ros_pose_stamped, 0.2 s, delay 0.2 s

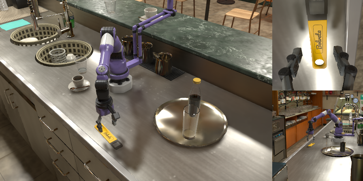R 273 -284 58, 1 0 -100, -10 -100 0, 55. Camera 998 -745 820, -62 54 -57, 67 74 -3
pose: {position: {x: 0.2732, y: -0.2835, z: 0.0579}, orientation: {x: -0.999, y: 0.048, z: -0.003, w: 0.000}}
gripper: {position: 0.0550}

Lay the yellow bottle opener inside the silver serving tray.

pose: {position: {x: 0.2726, y: -0.2836, z: 0.0518}, orientation: {x: -0.999, y: 0.048, z: -0.001, w: -0.001}}
gripper: {position: 0.0619}
